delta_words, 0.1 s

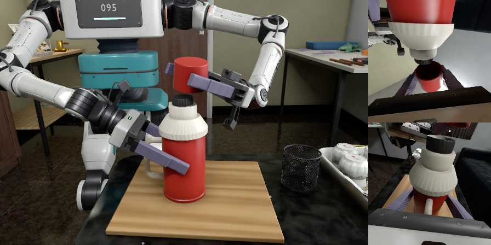R -7 284 584, 87 49 -5, -6 0 -100, 99. L -5 90 564, -72 -34 -60, 58 17 -80, 70. Base. Camera 391, -1 32 95, 100 2 0

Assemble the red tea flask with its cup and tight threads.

R right 0 tipaway 0 close 10 L left 17 down 10 away 7 tipnear 9 ccw 1 tipright 3 close 10 B500500500
